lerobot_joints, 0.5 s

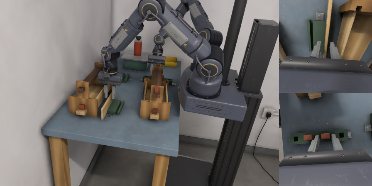R joints 48 44 29 118 -23 30 81, 356 -208 51, -4 50 -86, 100 9 0, 36. L joints 2 48 0 94 -31 41 -62, 504 208 71, 0 0 -100, 100 9 0, 26. Torso joints 590. Base. Camera 128 1218 647, 19 -87 -46, -97 -25 7
{"right_j1.pos": 47.6, "right_j2.pos": 44.2, "right_j3.pos": 28.7, "right_j4.pos": 118.1, "right_j5.pos": -23.4, "right_j6.pos": 30.2, "right_j7.pos": 81.5, "right_grip.pos": 33, "left_j1.pos": 1.7, "left_j2.pos": 48.1, "left_j3.pos": -0.4, "left_j4.pos": 94.5, "left_j5.pos": -31.1, "left_j6.pos": 40.7, "left_j7.pos": -62.5, "left_grip.pos": 24, "t1.pos": 590.4, "forward.pos": 0.0, "left.pos": 0.0, "turn_left.pos": 0.0}

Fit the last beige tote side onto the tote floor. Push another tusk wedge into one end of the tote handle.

{"right_j1.pos": 47.6, "right_j2.pos": 44.2, "right_j3.pos": 28.7, "right_j4.pos": 118.2, "right_j5.pos": -23.4, "right_j6.pos": 30.2, "right_j7.pos": 81.5, "right_grip.pos": 0, "left_j1.pos": 1.7, "left_j2.pos": 48.1, "left_j3.pos": -0.4, "left_j4.pos": 94.5, "left_j5.pos": -31.1, "left_j6.pos": 40.8, "left_j7.pos": -62.5, "left_grip.pos": 0, "t1.pos": 590.4, "forward.pos": 0.0, "left.pos": 0.0, "turn_left.pos": 0.0}
